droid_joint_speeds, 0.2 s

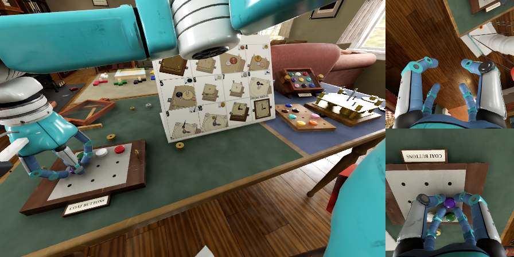R joints 73 5 -72 66 69 -85 50, 444 51 35, 0 0 -100, 92 38 0, 26, tips 0 -20 123, 20 0 123, 0 20 123, -20 0 123. L joints 83 85 -55 116 -69 103 -36, 375 333 335, 0 0 -100, 0 -100 0, 61, tips 0 37 123, 37 0 123, 0 -37 123, -37 0 123. Torso joints 443. Base. Head -37 37. Camera 146 -52 270, 64 -48 -60, -60 -80 0

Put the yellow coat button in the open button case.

[0.15, 0.22, 0.02, 0.34, 0.19, -0.14, 0.22, 0.73, 0.000, -0.007, 0.000, 0.007, 0.000, 0.000, 0.000, 0.007, 0.000, -0.007, 0.000, 0.000, 0.00, -0.01, 0.00, 0.00, -0.01, 0.00, 0.00, 0.51, 0.000, 0.000, 0.000, 0.000, 0.000, 0.000, 0.000, 0.000, 0.000, 0.000, 0.000, 0.000, 0.003, 0.000, 0.000, 0.00, 0.00, 0.00]
